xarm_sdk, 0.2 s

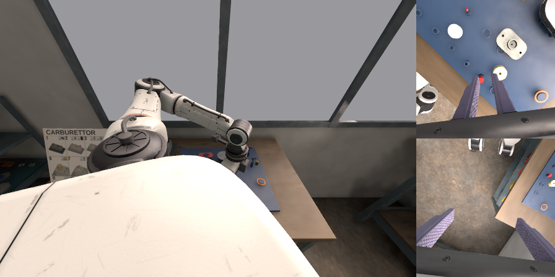R 441 5 423, 0 0 -100, 0 100 0, 128. L 293 357 97, -1 1 -100, 80 59 0, 26. Base. Head 70 38. Camera 100 81 586, 27 74 -61, 94 -34 0
right.set_servo_cartesian([441.3, 4.8, 422.8, -180.0, 0.0, 180.0])
right.set_gripper_position(850)
left.set_servo_cartesian([293.2, 357.4, 96.9, 180.0, -0.7, 126.4])
left.set_gripper_position(170)
base.move(0.0, 0.0, 0.0)
head.move(69.9, 37.9)

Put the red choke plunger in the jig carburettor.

right.set_servo_cartesian([441.1, 4.9, 422.9, -180.0, 0.0, 180.0])
left.set_servo_cartesian([290.6, 336.1, 80.9, 180.1, 0.0, 121.9])
base.move(0.1, -0.1, 0.0)
head.move(69.8, 38.0)
